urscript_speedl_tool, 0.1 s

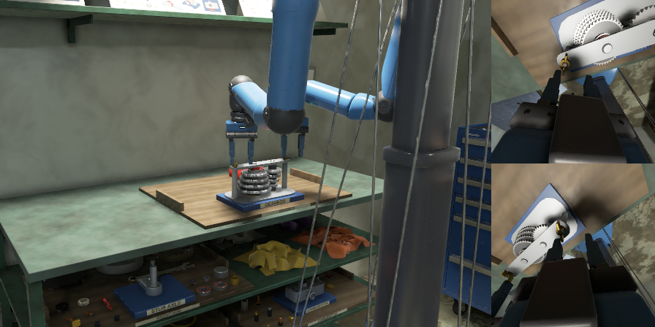R 159 318 1565, 0 100 0, 100 0 9, 46. L -10 317 1448, 0 100 0, 100 0 9, 46. Base. Camera 483, 0 22 98, 100 -1 0

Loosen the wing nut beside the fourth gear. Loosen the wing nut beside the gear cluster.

speedl(in_tool([0.028, 0.081, 0.002, 0.00, 0.00, 0.00]), a=5) # right
rq_move(131) # right
speedl(in_tool([0.028, 0.081, -0.005, 0.00, 0.00, 0.00]), a=5) # left
rq_move(131) # left
set_base([0.000, 0.000, 0.00])
